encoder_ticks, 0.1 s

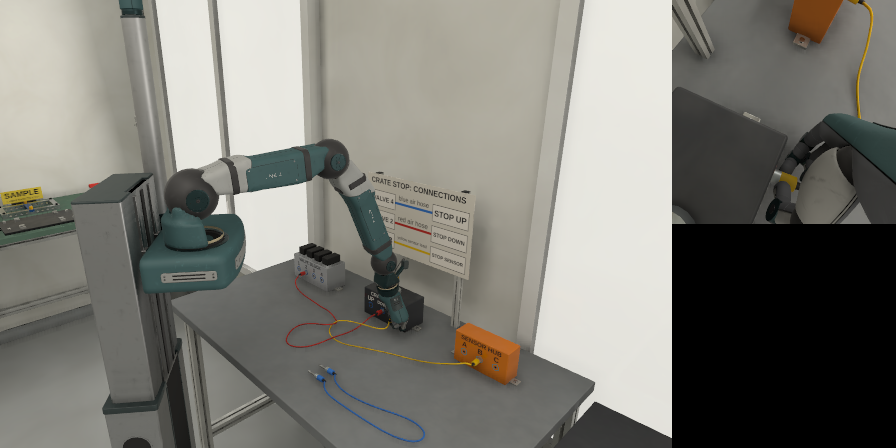R joints -23 77 81 12 94, 569 250 854, -6 62 -78, 36 -71 -60, 1, tips 15 35 106, 18 57 108, 7 45 63. Torso joints 869. Base. Camera 276 -1020 1625, 9 94 -33, 100 -10 -1
1788,2919,2972,2183,3114,1,15,35,106,18,57,108,7,45,63,869,0,0,2048

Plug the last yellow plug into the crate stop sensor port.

1785,2928,2942,2201,3116,0,20,53,95,22,40,96,7,45,63,869,0,0,2048
